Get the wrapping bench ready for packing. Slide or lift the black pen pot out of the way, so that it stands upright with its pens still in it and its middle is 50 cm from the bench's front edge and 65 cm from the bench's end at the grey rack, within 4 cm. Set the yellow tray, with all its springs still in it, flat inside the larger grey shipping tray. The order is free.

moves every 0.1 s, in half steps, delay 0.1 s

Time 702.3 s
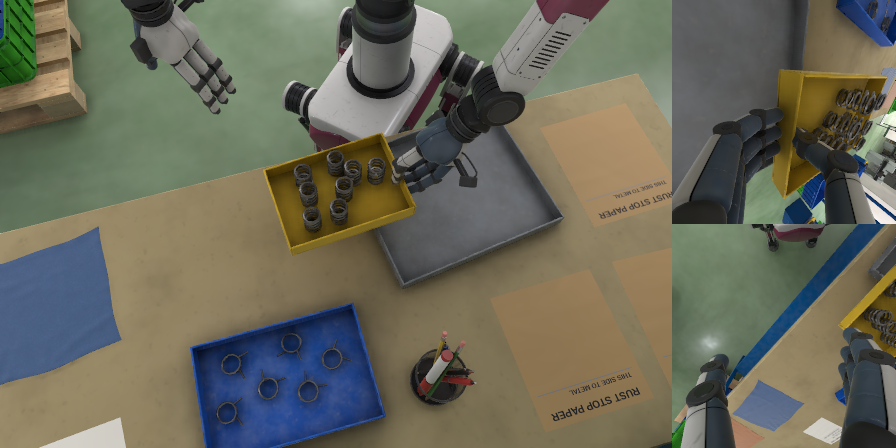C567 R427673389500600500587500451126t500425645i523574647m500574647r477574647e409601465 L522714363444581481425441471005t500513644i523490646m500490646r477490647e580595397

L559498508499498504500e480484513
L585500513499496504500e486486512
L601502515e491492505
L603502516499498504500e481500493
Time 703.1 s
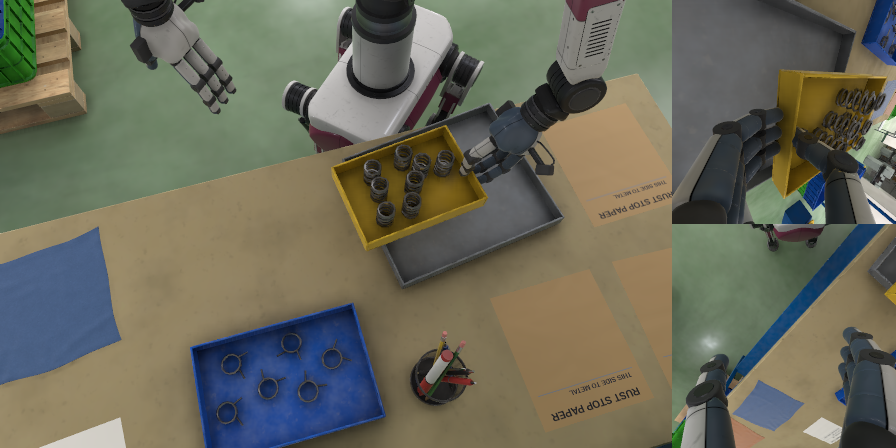C567 R427673389500600500587500451126t500425645i523574647m500574647r477574647e409601465 L555715368445581479426441468005t500513644i523490646m500490646r477490647e566593396

L552500507e493524470
L535500506499498506500e501516480
L518500503e506506489
L506498501e511500498
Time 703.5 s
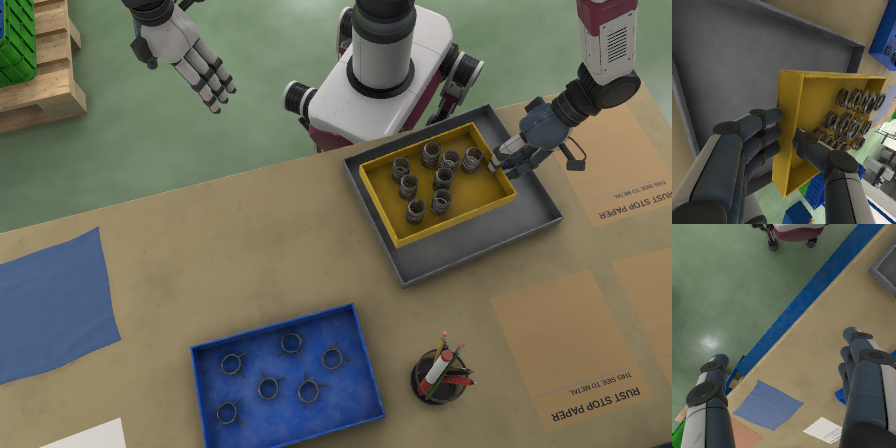C567 R427673389500600500587500451126t500425645i523574647m500574647r477574647e409601465 L568716370446581479426442467005t500513644i523490646m500490646r477490647e562599389

Le510496504
hold
Li500512495r500515493
hold
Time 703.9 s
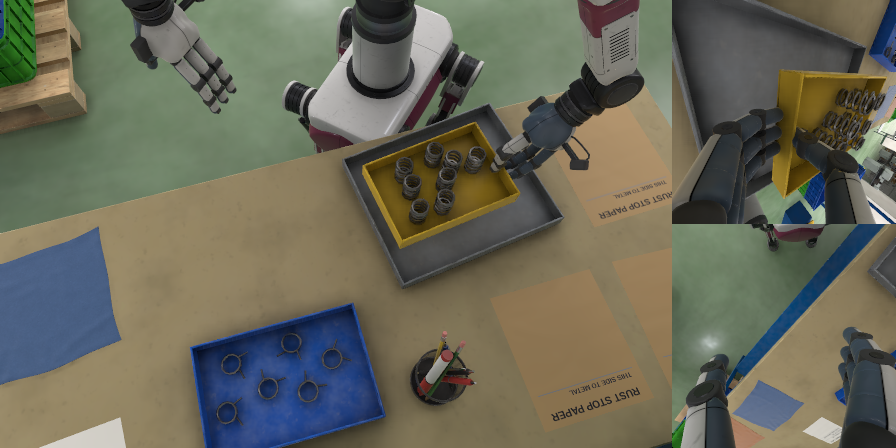C567 R427673389500600500587500451126t500425645i523574647m500574647r477574647e409601465 L568716370446581479426442467005t500513644i523490646m500490646r477490647e562599389

hold
L500498500
hold
hold
hold
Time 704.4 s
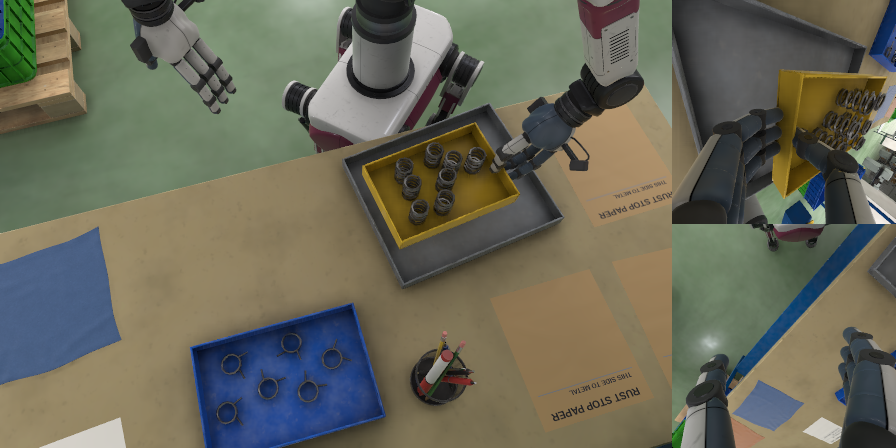C567 R427673389500600500587500451126t500425645i523574647m500574647r477574647e409601465 L568716370445581479426441467005t500513644i523490646m500490646r477490646e562599389

L500514502e499514480
L500534502e496534463
L502548500
L502548500
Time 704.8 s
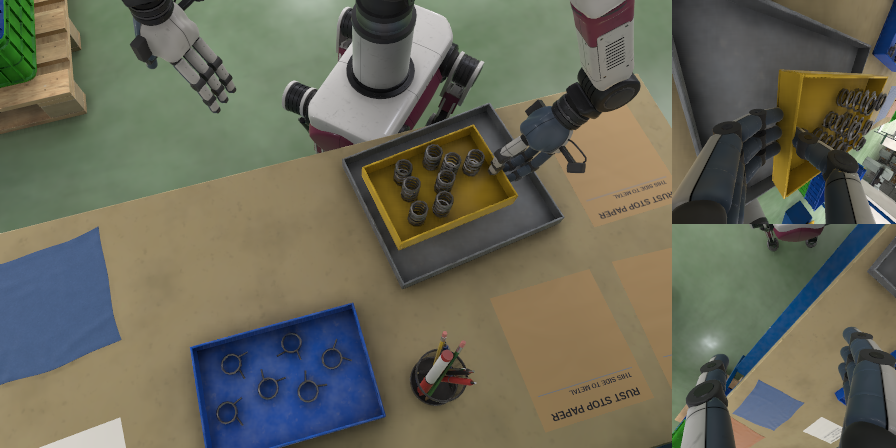C567 R427673389500600500587500451126t500425645i523574647m500574647r477574647e409601465 L567720370445581479426441467005t500513644i523490646m500490646r477490646e561603385

L500538502
L501526504
L500512500
hold
